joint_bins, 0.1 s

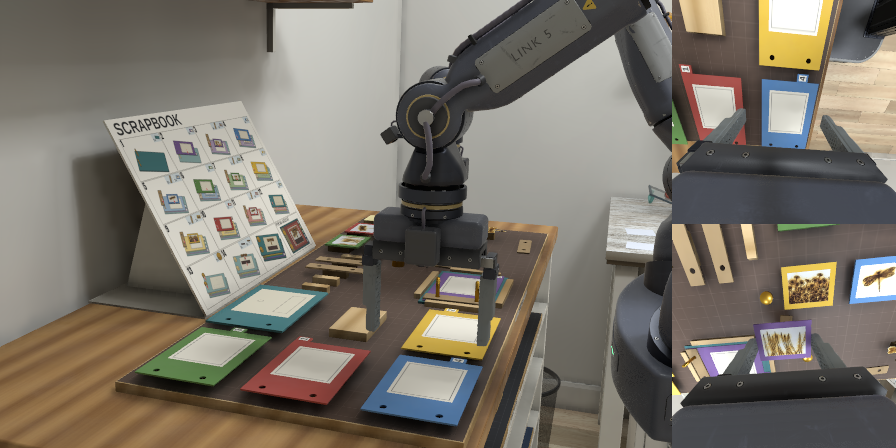R joints -16 31 -2 98 -23 58 27, 466 -136 81, 0 -1 -100, 1 -100 1, 77. L joints 18 10 1 113 -24 53 -92, 368 340 82, 0 0 -100, -100 0 0, 109. Torso joints 494. Base. Camera 190 1129 374, 33 -92 -22, -94 -34 1

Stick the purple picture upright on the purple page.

119 129 130 133 128 126 140 156 136 129 124 121 131 129 113 252 128 128 128 128
